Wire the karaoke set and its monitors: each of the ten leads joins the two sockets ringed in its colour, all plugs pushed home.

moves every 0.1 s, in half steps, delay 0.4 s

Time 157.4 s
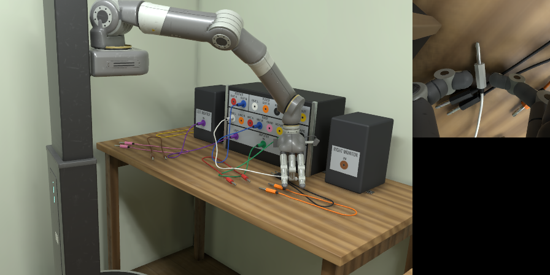C515 R581652649507599489487490401022t500476658i530622659m500522660r470625657e513518618

hold
Rm500495500
Rt500503501i500503497m500495500
Rt500503501m500495500
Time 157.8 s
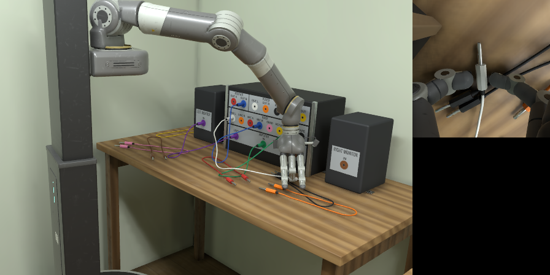C515 R581652649508599490488491401020t500477657i530622659m500521660r470625657e513518618

Rt500498501m500498500
Rt500506496i500502498m500487493r500497502
Rt500514492i500499501m500476485r500494505
Rt500520488i500495504m500469478r500493506
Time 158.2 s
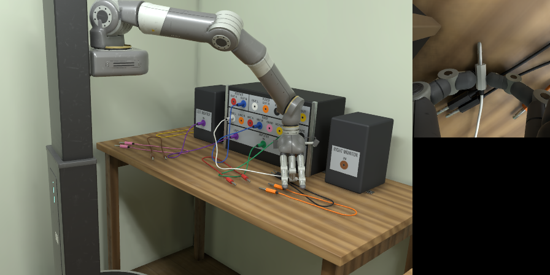C515 R581652649508599489487490401013t500481658i530621660m500517660r470625657e513518618

Ri500493506r500492506
Ri500492506r500492506
Ri500493505r500492506
Rr500492505
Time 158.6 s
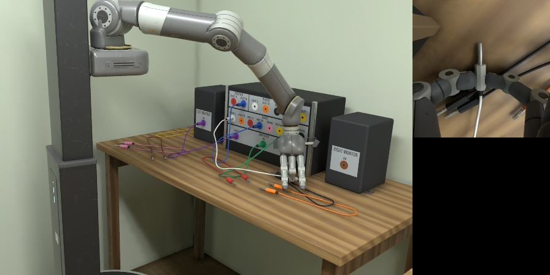C515 R581652648508599489487490401008t500482657i530619662m500514659r470621660e513518618

Rt500518489i500499501r500492505
Rr500492505
Rm500469479r500492505
hold
